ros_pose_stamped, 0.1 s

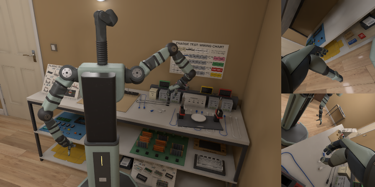R 246 -494 981, 6 3 -100, 17 99 4, 17, tips 13 25 104, 20 54 105, 5 54 105, -8 34 56. L 167 303 527, 1 -2 -100, -100 0 -1, 81, tips 13 10 103, 18 -89 104, 3 -90 105, -11 -90 102. Base. Camera -1147 -175 1620, 91 -5 -40, -4 -100 3
right_pose: {position: {x: 0.2457, y: -0.4937, z: 0.9815}, orientation: {x: 0.083, y: 0.996, z: 0.016, w: 0.029}}
right_gripper: {position: 0.0168}
right_thumb: {thumb_x: 0.0126, thumb_y: 0.0245, thumb_z: 0.1043}
right_index: {index_x: 0.0197, index_y: 0.0541, index_z: 0.1052}
right_middle: {middle_x: 0.0051, middle_y: 0.0538, middle_z: 0.1050}
right_ring: {ring_x: -0.0084, ring_y: 0.0337, ring_z: 0.0555}
left_pose: {position: {x: 0.1672, y: 0.3032, z: 0.5274}, orientation: {x: 0.706, y: -0.708, z: 0.010, w: 0.002}}
left_gripper: {position: 0.0806}
left_thumb: {thumb_x: 0.0126, thumb_y: 0.0103, thumb_z: 0.1033}
left_index: {index_x: 0.0177, index_y: -0.0890, index_z: 0.1043}
left_middle: {middle_x: 0.0034, middle_y: -0.0895, middle_z: 0.1053}
left_ring: {ring_x: -0.0105, ring_y: -0.0901, ring_z: 0.1021}
base: {forward: 0.0000, left: 0.0000, turn_left: 0.000}

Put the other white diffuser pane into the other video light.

right_pose: {position: {x: 0.2791, y: -0.4387, z: 0.9728}, orientation: {x: 0.097, y: 0.995, z: 0.013, w: 0.026}}
right_gripper: {position: 0.0169}
right_thumb: {thumb_x: 0.0127, thumb_y: 0.0245, thumb_z: 0.1042}
right_middle: {middle_x: 0.0050, middle_y: 0.0538, middle_z: 0.1050}
right_ring: {ring_x: -0.0084, ring_y: 0.0337, ring_z: 0.0556}
left_pose: {position: {x: 0.1673, y: 0.3031, z: 0.5276}, orientation: {x: 0.706, y: -0.708, z: 0.010, w: 0.002}}
base: {forward: 0.0001, left: 0.0001, turn_left: 0.000}
